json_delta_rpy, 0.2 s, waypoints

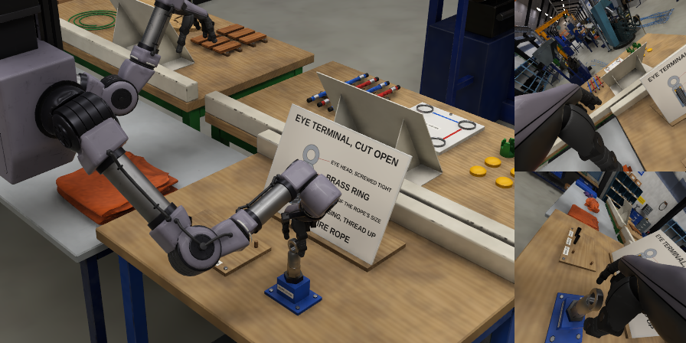R 468 -418 169, -1 1 -100, 42 91 0, 41, tips 15 8 124, 24 84 125, 5 44 74, -11 40 66, -27 37 59. L 622 128 486, 0 0 -100, -100 0 0, 96, tips 15 12 123, 26 -105 124, 5 -106 125, -16 -106 122, -40 -102 103. Base. Camera -722 -1545 1338, 59 63 -51, 73 -69 0

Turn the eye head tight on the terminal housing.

{"right": {"position": {"x": 0.0, "y": 0.0, "z": 16.0}, "thumb": {"thumb_x": 0.1, "thumb_y": 0.1, "thumb_z": 0.0}, "index": {"index_x": 0.0, "index_y": -0.7, "index_z": 0.0}, "middle": {"middle_x": 0.0, "middle_y": 0.0, "middle_z": 0.2}, "ring": {"ring_x": -0.2, "ring_y": 0.0, "ring_z": 0.1}, "little": {"little_x": -0.3, "little_y": -0.1, "little_z": 0.1}}, "left": {"position": {"x": 0.0, "y": -0.1, "z": 0.1}}, "base": {"forward": 0.0, "left": 0.5, "turn_left": 0.0}}
